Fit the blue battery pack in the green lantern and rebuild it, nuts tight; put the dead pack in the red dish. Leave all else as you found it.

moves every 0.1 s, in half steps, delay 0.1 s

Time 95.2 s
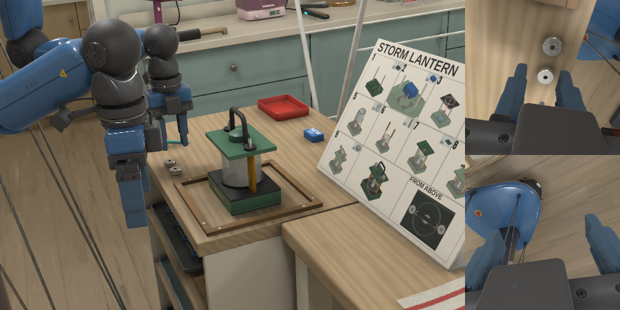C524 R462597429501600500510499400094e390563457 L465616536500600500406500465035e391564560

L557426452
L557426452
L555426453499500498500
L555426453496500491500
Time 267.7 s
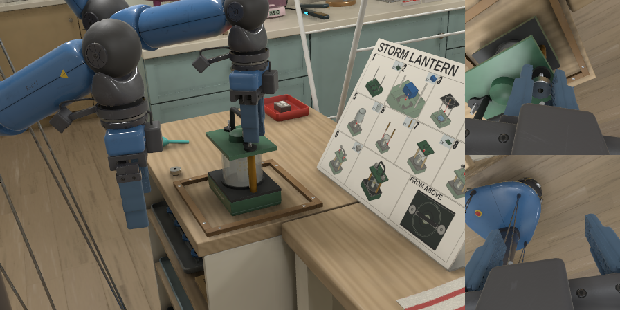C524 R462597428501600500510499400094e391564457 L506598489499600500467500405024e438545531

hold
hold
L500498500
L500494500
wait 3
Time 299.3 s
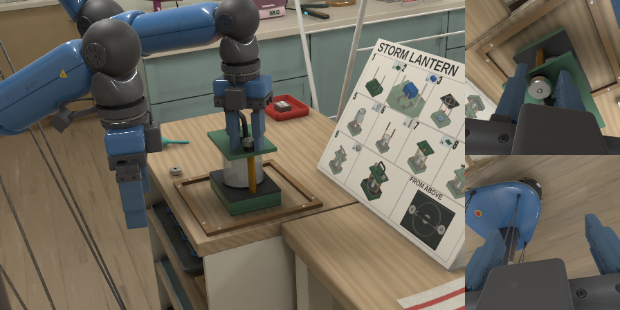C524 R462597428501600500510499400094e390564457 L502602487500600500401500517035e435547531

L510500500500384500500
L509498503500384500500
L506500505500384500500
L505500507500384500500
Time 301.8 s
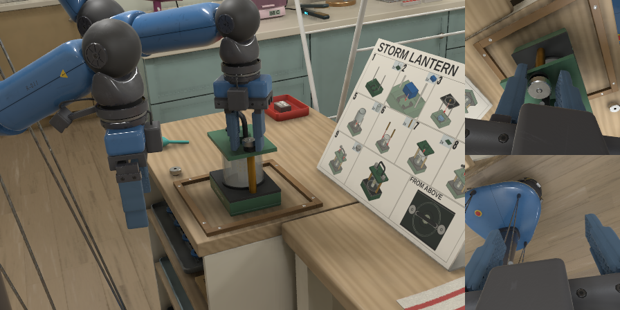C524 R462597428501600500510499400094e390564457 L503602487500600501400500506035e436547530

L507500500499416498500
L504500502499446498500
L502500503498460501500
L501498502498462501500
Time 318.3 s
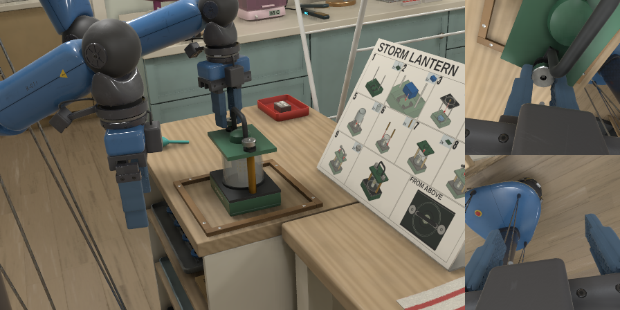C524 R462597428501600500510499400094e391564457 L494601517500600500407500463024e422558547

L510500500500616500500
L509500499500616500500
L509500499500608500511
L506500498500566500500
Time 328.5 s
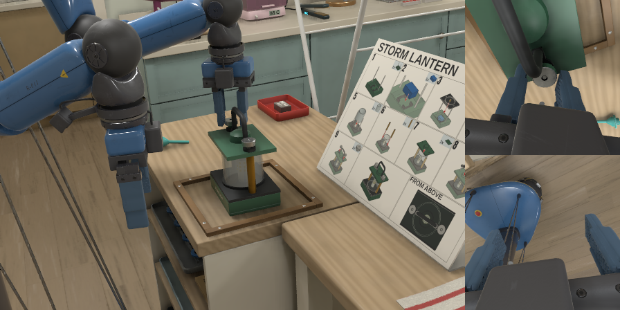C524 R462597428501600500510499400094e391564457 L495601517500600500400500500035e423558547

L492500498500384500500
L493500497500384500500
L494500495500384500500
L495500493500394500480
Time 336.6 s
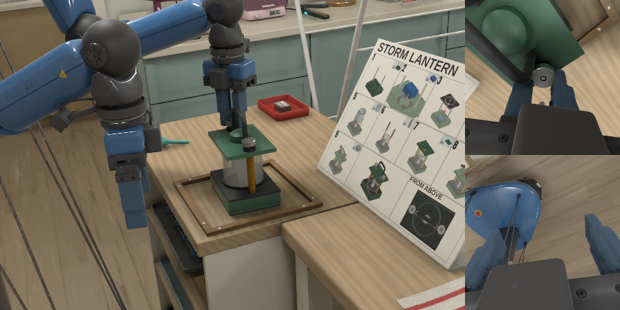C524 R462597428501600500510499400094e390564457 L496601517500600500416500554029e423557547

L495500503500406500500
L491500501500386500500
L490500500500384500500
L489500498500386500500
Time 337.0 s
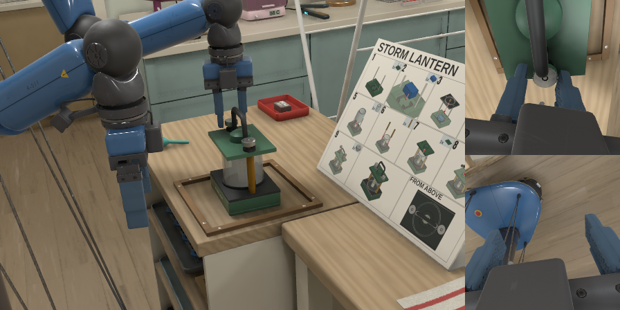C524 R462597428501600500510499400094e391564457 L495602518500600500403500477035e422558547

L492500496500384500500
L494498495500384500500
L495498493500392500480
L498500497500434500500
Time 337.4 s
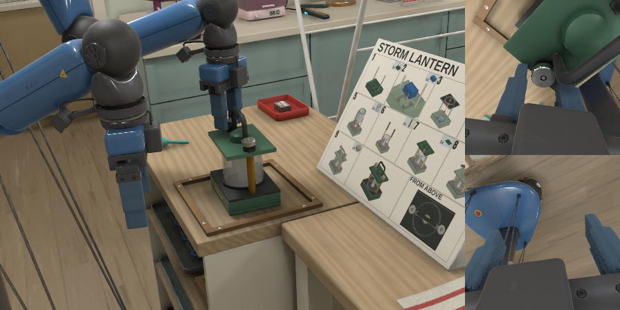C524 R462597428501600500510499400094e391564457 L493601517500600500446500416035e421558547

L500500500500486500500
L501500502500546500500
L503500505500594500500
L506500505500612500500
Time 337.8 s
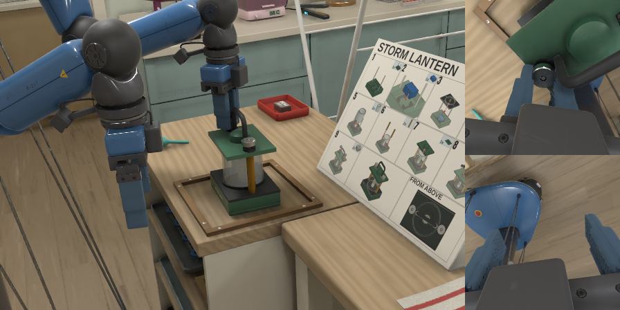C524 R462597428501600500510499400094e391564457 L494601517500600500432500427023e421558547

L508500504500614500500
L509500503500616500500
L508500502500616500490
L509500499500616500500
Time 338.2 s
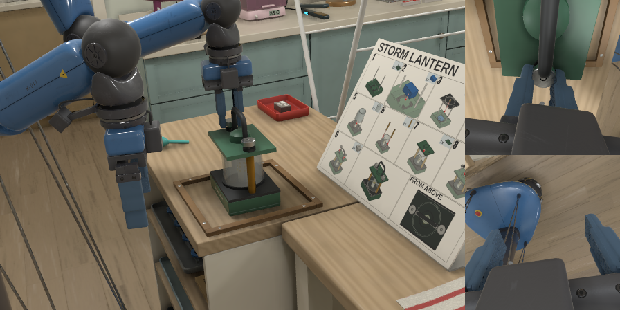C524 R462597428501600500510499400094e390564457 L495602518500600500400500507023e422558547

L509500499500608500512
L506500498500566500500
L503500501500514500500
L498500501500454500500
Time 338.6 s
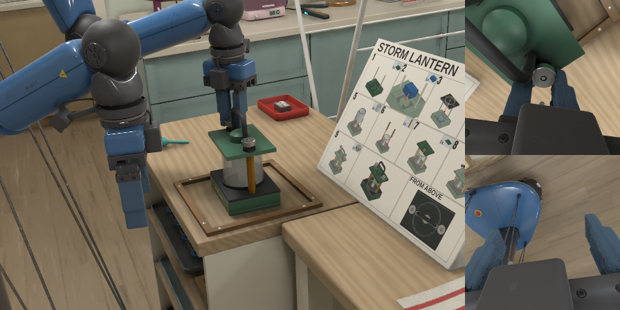C524 R462597428501600500510499400094e390564457 L496602517500600500416500555032e423557547

L492500503500406500500
L489500502500388500500
L490500500500384500500
L492498498500384500500
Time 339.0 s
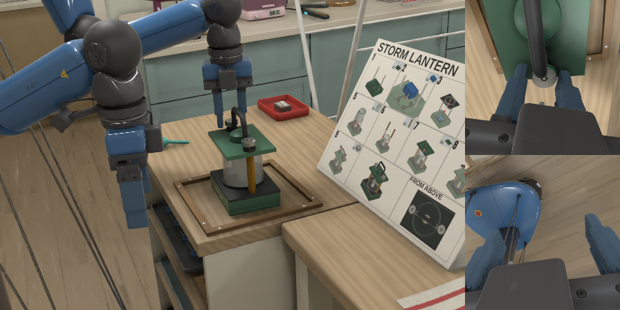C524 R462597428501600500510499400094e391564457 L495602518500600500403500477035e422558547

L492498496500384500500
L494500495500384500500
L495500493500392500480
L498500497500434500500
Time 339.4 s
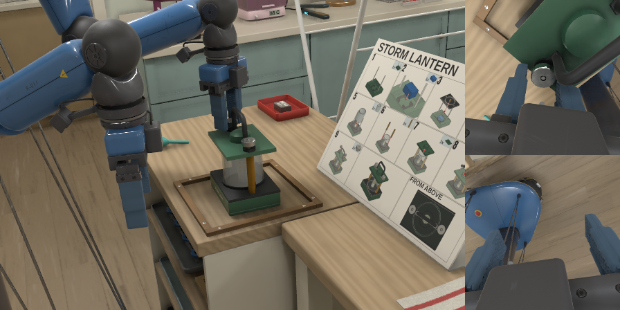C524 R462597428501600500510499400094e391564457 L493602517500600500454500411035e421558547

L500500500500488500500
L502500503500546500500
L503498505500592500500
L506498505500612500500
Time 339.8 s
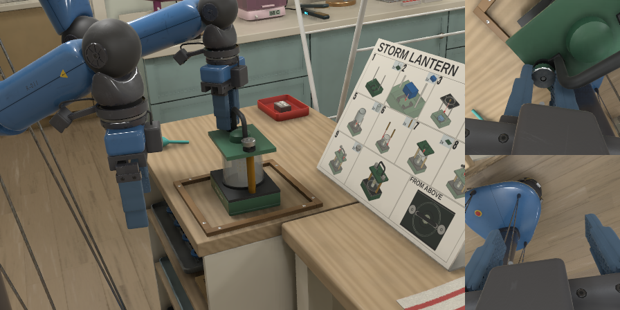C524 R462597428501600500510499400094e391564457 L494602517500600500432500427023e421558547

L508498504500616500500
L508498502500616500500
L508498502500616500500
L509498499500616500500
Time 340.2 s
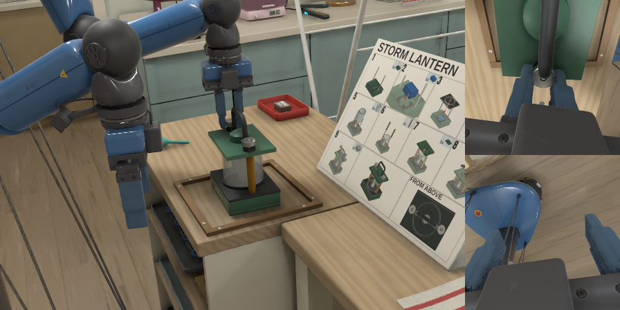C524 R462597428501600500510499400094e390564457 L495602518500600500400500507023e422558547

L509498499500608500512
L506498498500566500500
L502498499500512500500
L498498501500454500500
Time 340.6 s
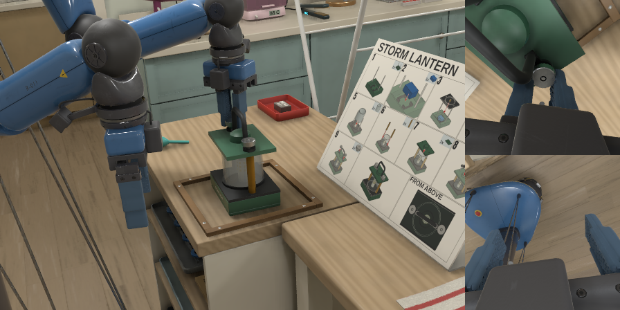C524 R462597428501600500510499400094e390564457 L496602517500600500416500554023e423557547

L492500503500408500500
L489502502500388500500
L490500500500384500500
L492500498500384500500
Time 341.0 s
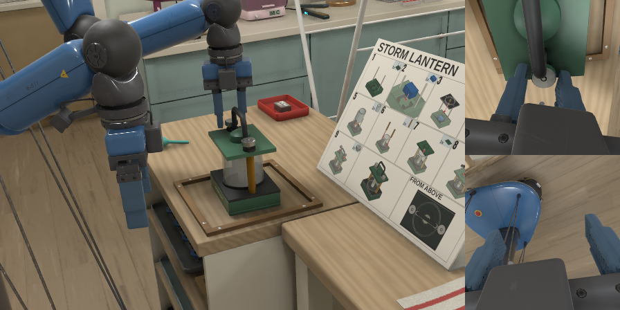C524 R462597428501600500510499400094e391564457 L495602518500600500403500477035e422558547

L492500496500384500500
L494500495500384500500
L495498493500392500480
L497498495500434500500
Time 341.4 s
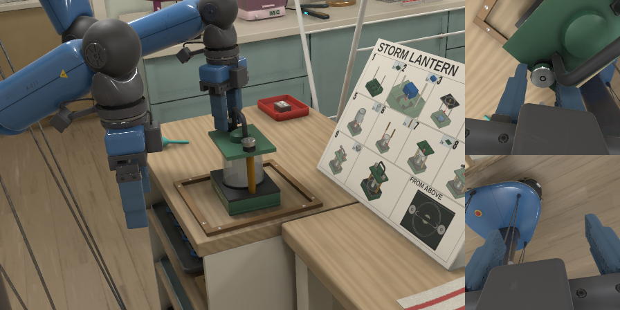C524 R462597428501600500510499400094e391564457 L493602517500600501454500411035e421558547

L500500500500488500500
L502500503500546500500
L503500505500592500500
L506500505500612500500
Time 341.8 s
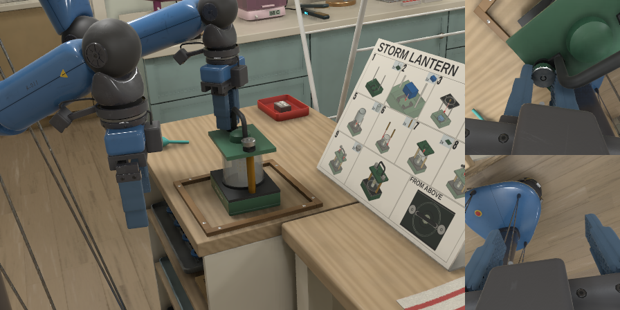C524 R462597428501600500510499400094e391564457 L494602517500600500432501426024e421558547

L508500504501616502500
L508500502501616502500
L508500502500616500500
L509500499498616501500
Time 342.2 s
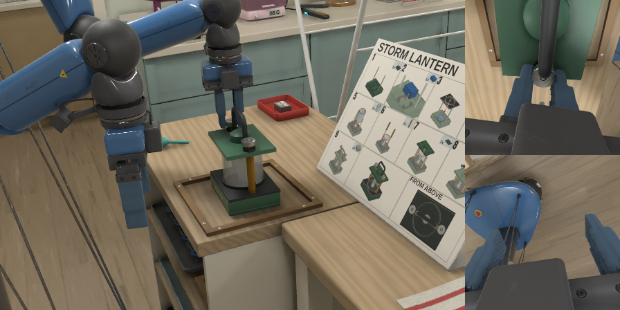C524 R462597428501600500510499400094e390564457 L495602518500600501400500507024e422558547

L508500497500608500500
L506500498500566500500
L502500499500524500500
hold
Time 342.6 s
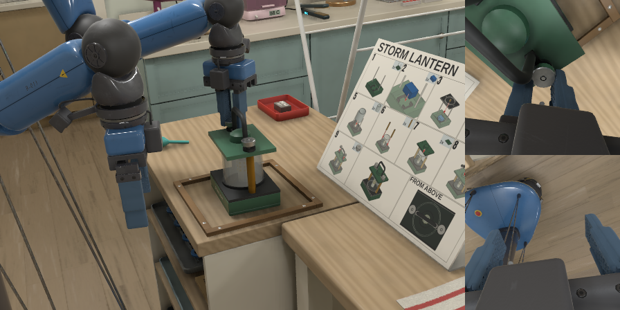C524 R462597428501600500510499400094e390564457 L496602517500600500417500556024e423557547

hold
L502500499500498500511
L500500500500490500500
L498500501500450500500
L494500502500406500500
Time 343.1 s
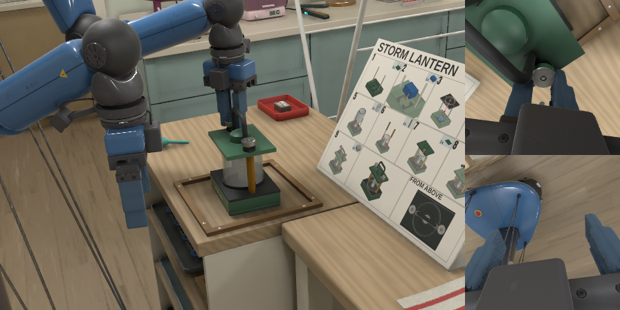C524 R462597428501600500510499400094e391564457 L496602517500600500415500553026e423557547

L492500503500388500500
L491500501500386500500
L490500500500384500500
L491500497500384500500
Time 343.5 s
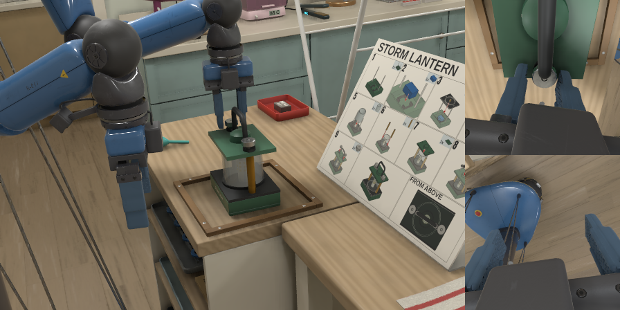C524 R462597428501600500510499400094e391564457 L494602518500600500406500467035e422558547

L494498495500384500500
L497498492500392500480
L498500494500434500500
L499500498500486500500
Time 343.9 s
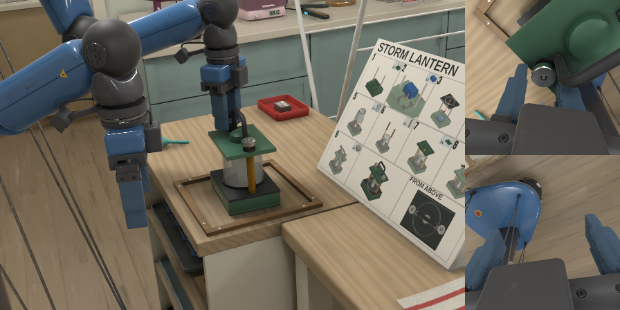C524 R462597428501600500510499400094e391564457 L493602517499600500459500409035e421558547

L501500504500546500500
L503500505500594500500
L506500505500612500500
L508500504500616500500
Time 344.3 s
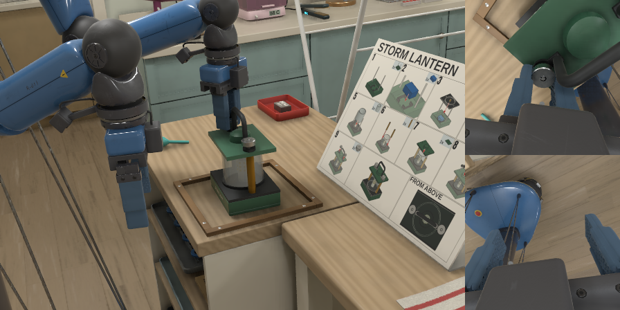C524 R462597428501600500510499400094e391564457 L494602517500600501424500435024e422558547

L508500504500616500500
L508500502500616500500
L509500499500616500500
L509500499500608500511
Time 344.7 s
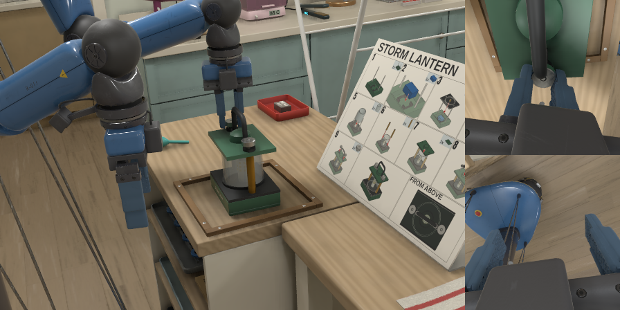C524 R462597428501600500510499400094e390564457 L495602518500600500402500518024e423558547

L504500499500564500500
L503498501501512502500
L498498501500454500500
L494500502500408500500
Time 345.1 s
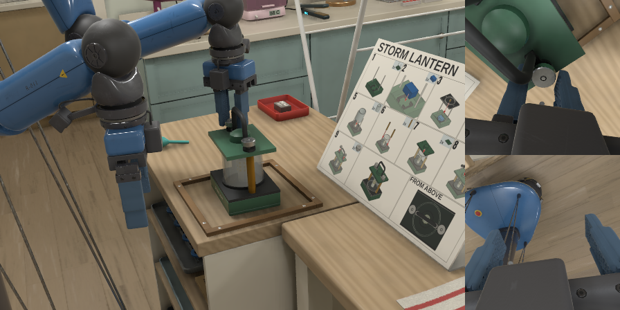C524 R462597428501600500510499400094e390564457 L496602517500600501412500548035e423557547

L489500502500388500500
L488500501500384500500
L492500498500384500500
L492500496500384500500
